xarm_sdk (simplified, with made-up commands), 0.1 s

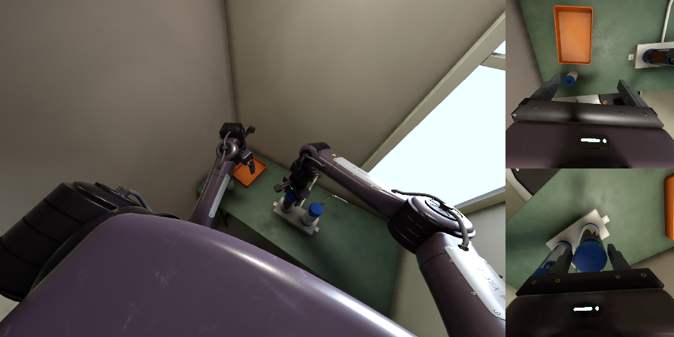R 481 24 168, 0 0 -100, 57 82 0, 67. L 496 271 246, 15 -5 -99, -30 -95 0, 110. Base. Camera 121 33 849, 51 25 -82, 45 -89 0
right.set_servo_cartesian([480.6, 23.8, 167.6, -179.8, 0.1, 145.1])
right.set_gripper_position(515)
left.set_servo_cartesian([496.0, 270.7, 245.8, -179.9, -9.0, -17.4])
left.set_gripper_position(850)
base.move(0.0, 0.0, 0.0)

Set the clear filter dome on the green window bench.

right.set_servo_cartesian([480.2, 23.3, 167.7, -179.7, 0.1, 117.8])
left.set_servo_cartesian([496.1, 270.9, 245.7, -179.9, -9.0, -17.4])
base.move(-0.2, 0.1, 0.0)
